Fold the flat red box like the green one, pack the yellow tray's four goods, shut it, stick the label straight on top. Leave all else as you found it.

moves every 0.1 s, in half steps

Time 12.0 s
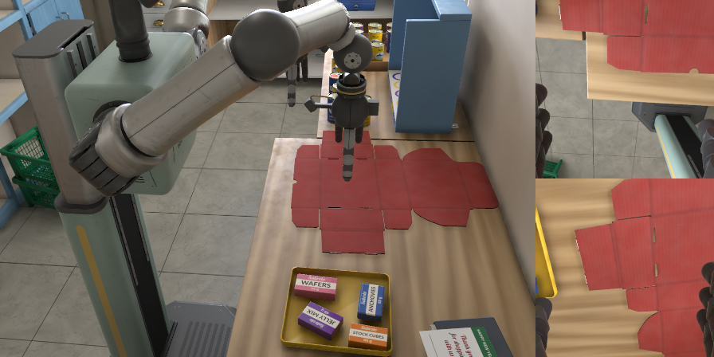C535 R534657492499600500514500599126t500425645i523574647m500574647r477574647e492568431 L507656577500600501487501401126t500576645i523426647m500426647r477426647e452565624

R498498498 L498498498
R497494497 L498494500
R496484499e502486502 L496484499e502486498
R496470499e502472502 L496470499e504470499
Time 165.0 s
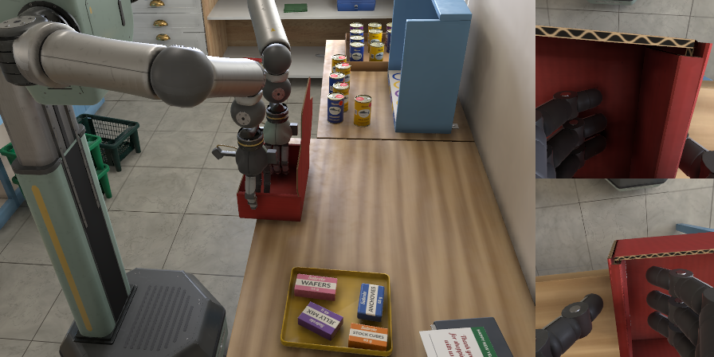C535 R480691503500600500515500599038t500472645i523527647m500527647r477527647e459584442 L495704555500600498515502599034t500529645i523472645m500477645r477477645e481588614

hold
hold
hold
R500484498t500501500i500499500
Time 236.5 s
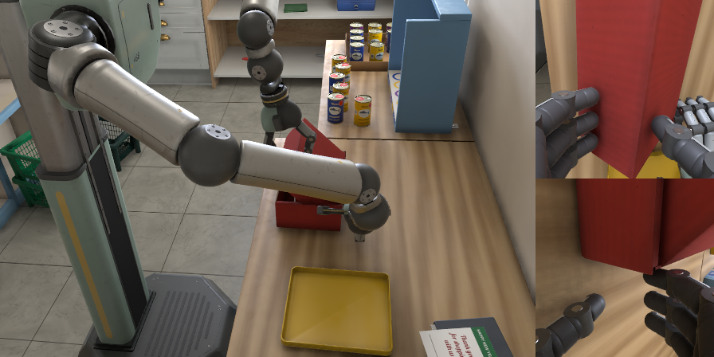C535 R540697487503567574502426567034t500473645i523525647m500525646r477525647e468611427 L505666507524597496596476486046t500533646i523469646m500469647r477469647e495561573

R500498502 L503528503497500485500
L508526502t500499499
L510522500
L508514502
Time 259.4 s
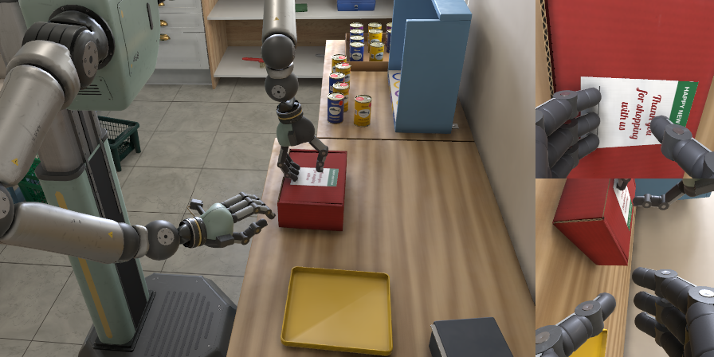C535 R484679467581524553520403513016t500483645i523516647m500516646r477515647e390606390 L513684520524597497596476485044t500532645i523471646m500470646r477470646e500574584

hold
L501492504
L500474508i500498501
L502456517i500499500e496464520
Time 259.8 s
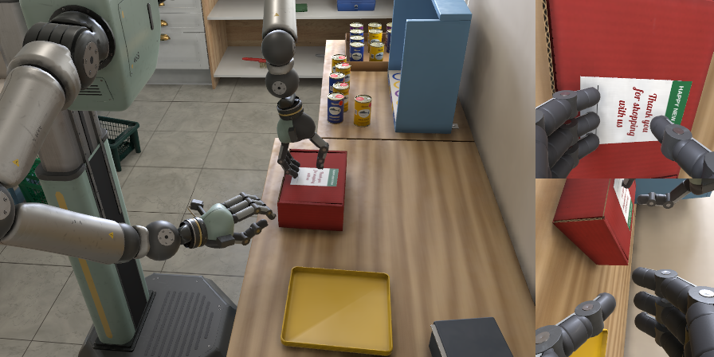C535 R485679467581524553520403513016t500483645i523516647m500516646r477515647e390606390 L513681521524597496596476485044t500532645i523470647m500470646r477470646e500573586

L504446528
L511444554496500499500
L521446582494502501500
L530452607491502502500
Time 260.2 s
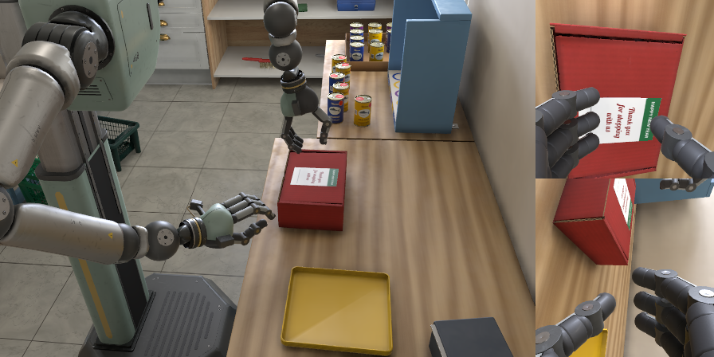C535 R484679467581524553520403513016t500483645i523516647m500516646r477515647e390606390 L516670531524597494596475485044t500532645i523470647m500470646r477470646e498564600

L533456620489502502500
L531460611489502502500e455484629
L523466591494502501500
L514478556496502501500
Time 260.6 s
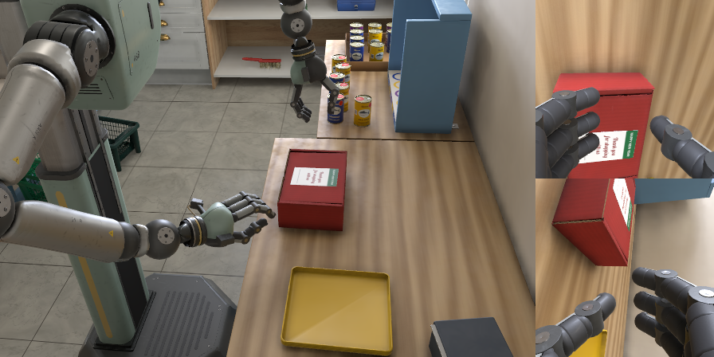C535 R485678467581524553520403513016t500483645i523516647m500516646r477515647e390606390 L523661556523596486596475486044t500532645i523470647m500470646r477470646e489561628

L505492522
hold
hold
hold
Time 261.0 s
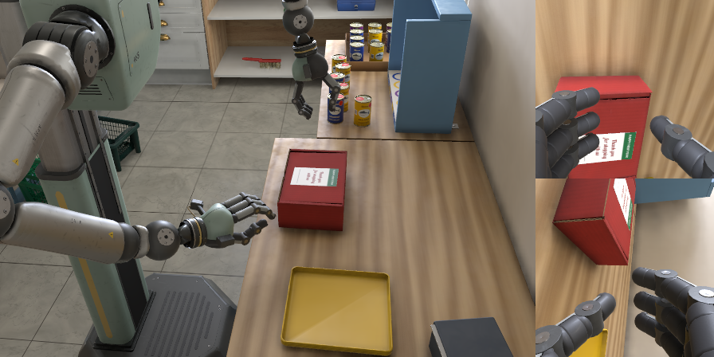C535 R485679467581524553520403513016t500483645i523516647m500516646r477515647e390606390 L523661557522597486596476485044t500532645i523470647m500470646r477470646e487561631

hold
L497498503
R495498503 L497500505
hold
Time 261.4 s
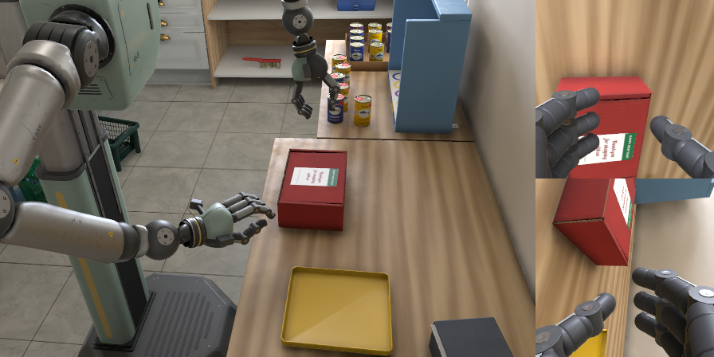C535 R484679467581524553520403513016t500483645i523516647m500516646r477515647e390606390 L523661557522597486596476485044t500532645i523470647m500470646r477470646e487561632

R497498503
hold
hold
R496490499t500498500i500502500m500502500r500503500 L496492509t500503500i500498500m500497500r500497500
R493482494t500494500i500506500m500506500r500506500 L494486519t500506500i500494500m500494500r500494500
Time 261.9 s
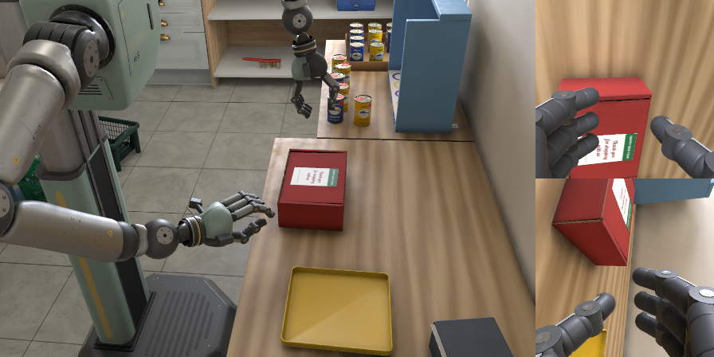C535 R484678467581524553520403513016t500483645i523516647m500516646r477516647e390605390 L523661558522597486596476485045t500532645i523469647m500470646r477470646e487561632

R490476492t500491500i500509500m500509500r500509500 L492482527t500509500i500491500m500491500r500491500
R490474492t500489500i500511500m500511500r500511500 L490482528t500511500i500489500m500489500r500489500
R490470492t500488500i500512500m500512500r500512500 L489480530
R490470492t500487500i500512500m500512500r500512500 L491478531
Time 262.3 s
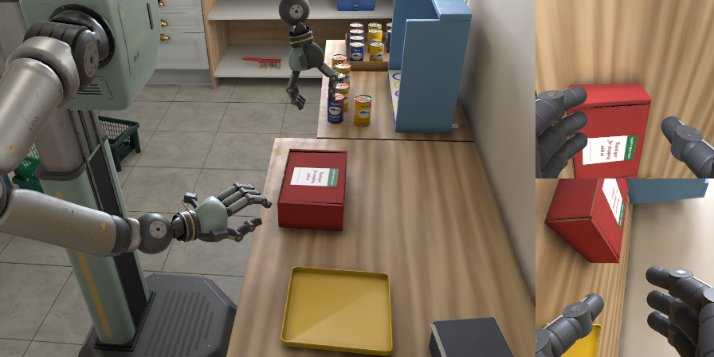C535 R482673465581524553520403513038t500472645i523527647m500527646r477527647e391598389 L521657563522596486596476486065t500542645i523459647m500459646r477459646e483560638

R488470489 L491478531
R488472491 L491480531
R490474492 L492480529
R491480494 L491484523
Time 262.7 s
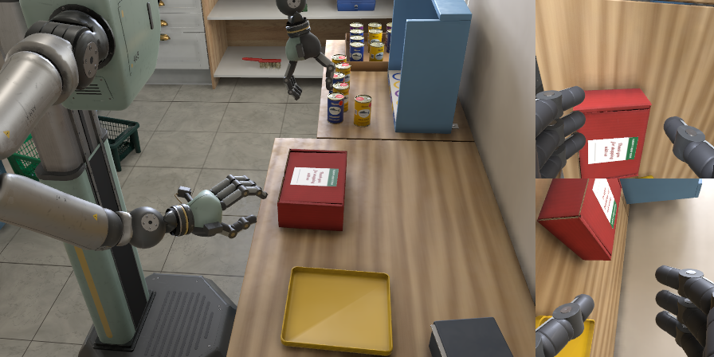C535 R480666463581524553520403513055t500463645i523535647m500535646r477535647e392590388 L519653570522596486596476485069t500544645i523457647m500457646r477457646e478559644

R495484495 L494488517
R497490497 L496494509
hold
L498498502
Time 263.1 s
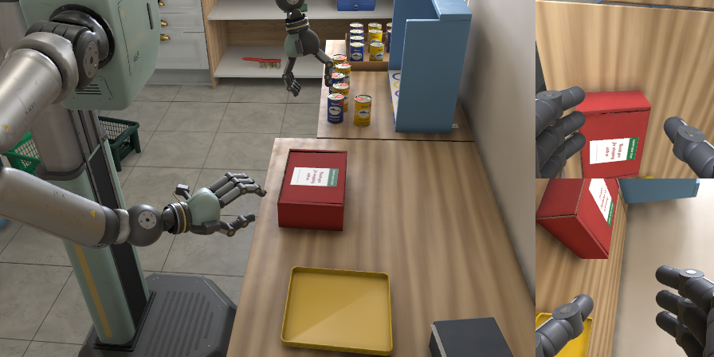C535 R480665462581524553520403513055t500463645i523535647m500535646r477535647e392587387 L519651572522597486596476485069t500544645i523457647m500457646r477457646e476559646

hold
hold
hold
hold
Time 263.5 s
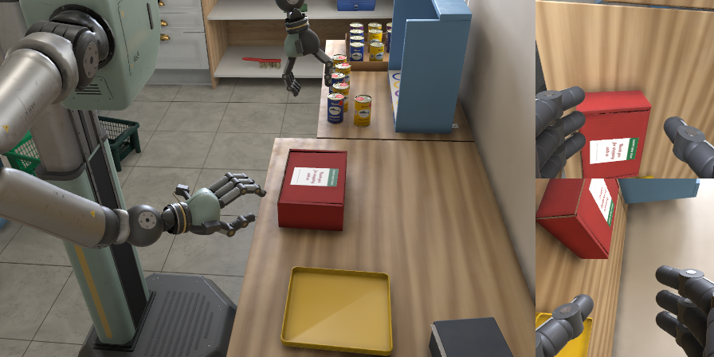C535 R480665462581524553520403513055t500463645i523535647m500535646r477535647e392588388 L519651572522597486596476485069t500544645i523457647m500457646r477457646e476559646

hold
hold
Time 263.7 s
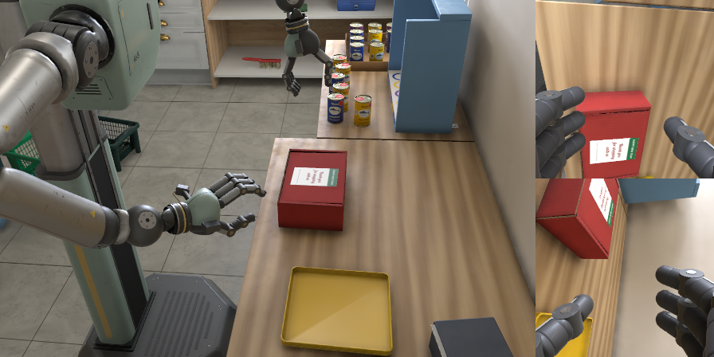C535 R480665462581524553520403513055t500463645i523535647m500535646r477535647e392588388 L519651572522597486596476485069t500544645i523457647m500457646r477457646e476559646

hold
hold
hold
hold
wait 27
done
